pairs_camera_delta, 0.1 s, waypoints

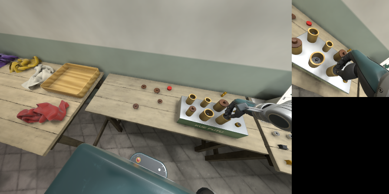R 419 89 489, 0 62 79, 26 -76 60, 1, tips 16 38 124, 24 51 125, 6 57 126, -10 42 56, -22 42 51. Base. Camera 617, 0 -57 -82

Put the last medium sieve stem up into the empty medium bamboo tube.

position x=-1 y=+5 z=+4 rotation rx=+2.2 ry=+0.5 rz=-0.3 grip=+6 thumb thumb_x=+0 thumb_y=-3 thumb_z=+0 index index_x=+0 index_y=+3 index_z=+0 middle middle_x=+0 middle_y=+3 middle_z=+0 ring ring_x=+0 ring_y=+0 ring_z=+0 little little_x=+1 little_y=-1 little_z=+0 | base forward=+0 left=-1 turn_left=+0.0
